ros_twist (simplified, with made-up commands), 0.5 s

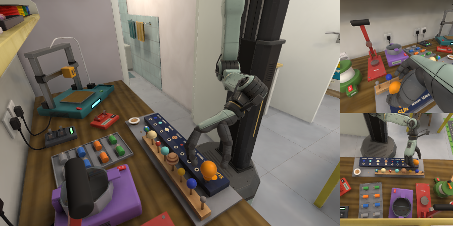R 464 473 117, 33 55 -77, 85 -53 -1, 65, tips 19 14 149, 27 98 150, 5 98 150, -16 98 146. Camera 711 796 520, -32 -80 -51, -92 38 -2

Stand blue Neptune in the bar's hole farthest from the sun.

twist: {linear: {x: 0.034, y: 0.010, z: 0.091}, angular: {x: -0.04, y: -0.17, z: 0.39}}
gripper: {position: 0.069}
thumb: {thumb_x: 0.000, thumb_y: 0.000, thumb_z: 0.000}
index: {index_x: 0.000, index_y: 0.000, index_z: 0.000}
middle: {middle_x: 0.000, middle_y: 0.000, middle_z: 0.000}
ring: {ring_x: 0.000, ring_y: 0.000, ring_z: 0.000}
